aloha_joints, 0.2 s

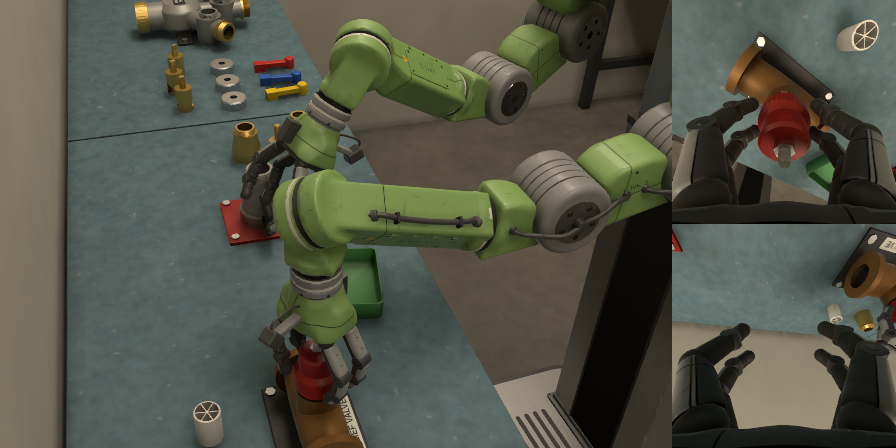R joints -19 -11 65 68 141 107 64, 606 -42 212, 56 10 -82, -18 98 0, 75, tips 18 -45 146, 18 45 146, -18 45 146, -18 -45 146. L joints 0 20 46 40 129 136 -110, 613 198 129, 0 -1 -100, 52 -85 1, 57, tips 19 37 147, 18 -36 146, -18 -36 147, -18 37 147. Torso joints 733. Base. Camera 807 832 869, -26 -75 -61, -95 32 1
[0.002, 0.356, 0.808, 0.701, 2.259, 2.370, -1.912, 0.45, 0.019, 0.037, 0.147, 0.018, -0.036, 0.146, -0.018, -0.036, 0.147, -0.018, 0.037, 0.147, -0.327, -0.186, 1.141, 1.182, 2.466, 1.859, 1.109, 0.59, 0.018, -0.045, 0.146, 0.018, 0.045, 0.146, -0.018, 0.045, 0.146, -0.018, -0.045, 0.146, 0.733, 0.000, 0.000, 0.000]

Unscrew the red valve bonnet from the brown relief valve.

[0.001, 0.342, 0.878, 0.615, 2.290, 2.324, -2.368, 0.42, 0.019, 0.034, 0.147, 0.018, -0.033, 0.146, -0.018, -0.033, 0.147, -0.018, 0.034, 0.147, -0.327, -0.186, 1.141, 1.182, 2.466, 1.859, 1.108, 0.59, 0.018, -0.045, 0.146, 0.018, 0.046, 0.146, -0.018, 0.046, 0.146, -0.018, -0.046, 0.146, 0.733, 0.000, 0.000, 0.000]
